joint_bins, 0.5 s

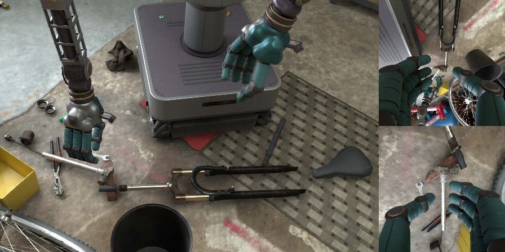R joints 54 100 -11 69 -35 -16 15, 398 -513 129, 24 0 -97, 82 -53 21, 37, tips 0 -34 232, 37 31 235, 0 31 235, -37 31 234. L joints -15 73 -15 114 121 13 64, 502 -16 512, 0 -28 -96, 100 -7 3, 58, tips 0 45 232, 37 -42 234, 0 -42 235, -37 -41 234. Torso joints 16. Camera 1372 -420 1402, -62 18 -76, 20 98 7

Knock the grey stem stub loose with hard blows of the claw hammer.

139 146 141 93 112 146 130 48 128 128 128 128 128 128 128 128 128 128 128 128 128 128 128 128 128 128 128 74 128 128 128 128 128 128 128 128 128 128 128 128 128
